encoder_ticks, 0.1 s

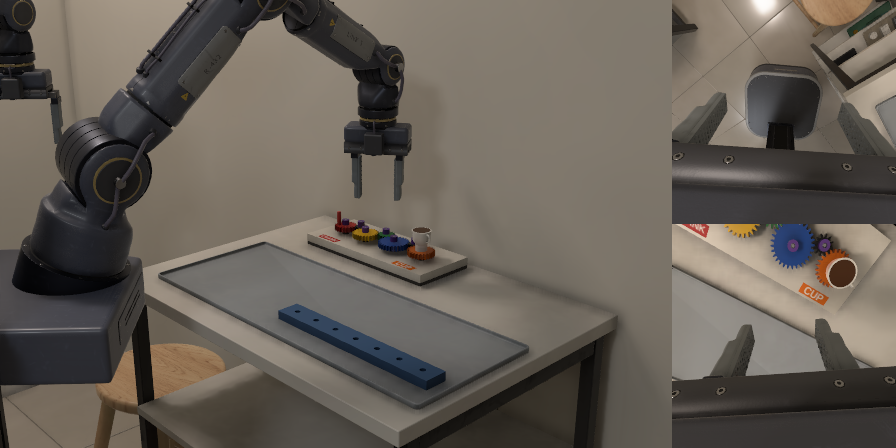R joints 58 25 8 79 -18 61 -29, 338 -612 159, 0 0 -100, -26 -97 0, 60. L joints -34 33 -6 91 -16 67 37, 445 27 243, 0 0 -100, 0 -100 0, 110. Torso joints 539. Base. Camera -1173 -498 615, 95 -2 -32, -3 -100 -1
2704,2337,2143,2949,1838,2737,1722,60,1658,2429,1981,3083,1871,2805,2466,110,539,0,0,2048

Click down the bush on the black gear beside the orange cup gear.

2708,2280,2139,3060,1840,2687,1734,60,1658,2429,1981,3083,1871,2805,2466,110,539,0,0,2048
